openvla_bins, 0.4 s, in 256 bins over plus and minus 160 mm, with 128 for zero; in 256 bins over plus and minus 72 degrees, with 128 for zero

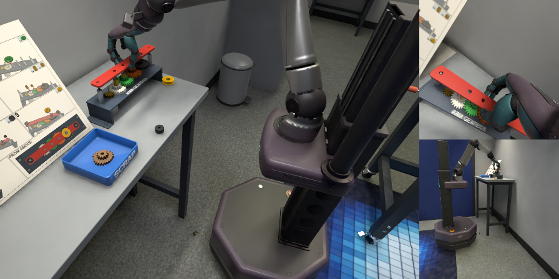R -249 -226 809, -13 71 69, -91 -35 20, 27, tips 15 25 124, 24 67 125, 6 67 125, -10 43 56, -22 42 51. Base. Camera 1357, 10 -73 -68

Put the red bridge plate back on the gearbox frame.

128 129 129 128 128 128 32 128 128 128 128 128 128 128 128 128 128 128 128 128 128 128 128 128 128
